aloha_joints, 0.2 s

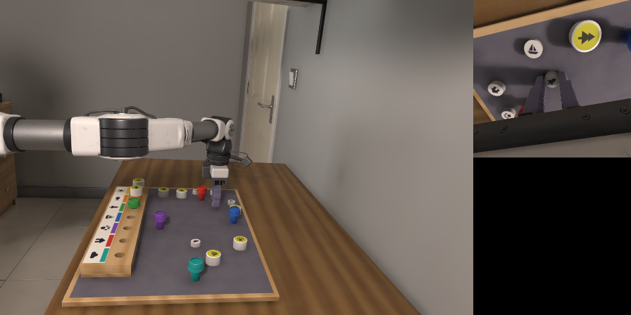R joints 30 94 -98 73 -84 84 -123, 860 66 29, 1 0 -100, -25 -97 0, 21. Torso joints 602. Base. Camera 478 -851 459, 41 87 -28, 91 -41 9
[0.523, 1.649, -1.706, 1.272, -1.464, 1.458, -2.154, 0.19, 0.602, 0.000, 0.000, 0.000]

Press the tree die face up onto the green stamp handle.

[0.524, 1.655, -1.702, 1.273, -1.460, 1.463, -2.154, 0.00, 0.602, 0.000, 0.000, 0.000]
